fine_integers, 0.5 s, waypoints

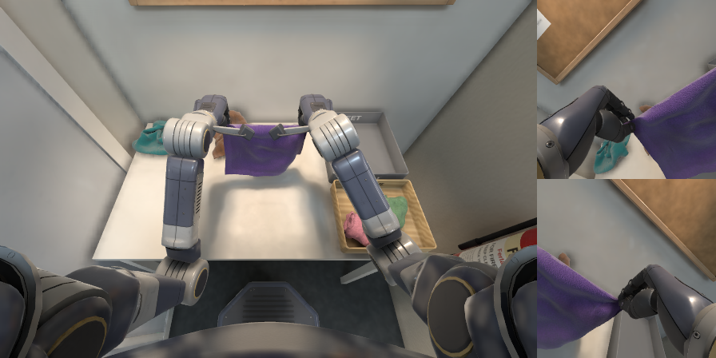R 559 -101 1074, 42 1 -91, 91 3 42, 0, tips 15 38 124, 22 45 124, 4 50 126, -13 47 122, -28 49 109. L 560 120 1072, 42 -2 -91, -91 4 -42, 2, tips 15 -33 124, 22 -50 126, 4 -49 126, -13 -47 122, -28 -49 109. Base. Head 0 58. Camera 99 -3 1508, 53 0 -85, 0 -100 0
55865,-10062,107411,19519,20134,4475,0,1492,3837,12381,2171,4541,12358,361,5030,12570,-1280,4725,12193,-2774,4897,10911,55980,12000,107249,-19437,20256,-4478,189,1531,-3262,12429,2171,-5022,12565,350,-4881,12604,-1255,-4729,12163,-2789,-4863,10933,0,0,0,-15,10124

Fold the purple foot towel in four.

54082,-13072,106376,19575,20118,4429,0,1645,5274,11805,2027,3921,12064,436,4405,12251,-1280,4721,12194,-2773,4892,10911,54189,9106,106200,-19442,20299,-4468,0,1714,-5134,11805,2007,-3948,12131,427,-4251,12255,-1255,-4727,12164,-2785,-4861,10934,10,11,-3,-12,10122
